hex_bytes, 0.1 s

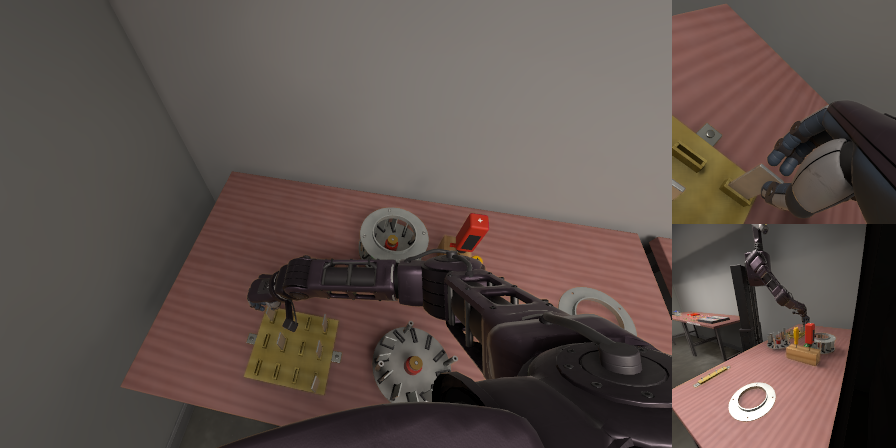R -160 714 241, 0 100 0, -98 0 20, 12, tips 12 27 104, 20 52 105, 5 52 105, -8 34 55, -18 33 49. Base. Head -14 56. Camera 797, 0 83 55, 100 0 0

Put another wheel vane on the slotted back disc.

8047FE807800800800E3780080080080080E8007FD80E800800800800800800800800800800800800
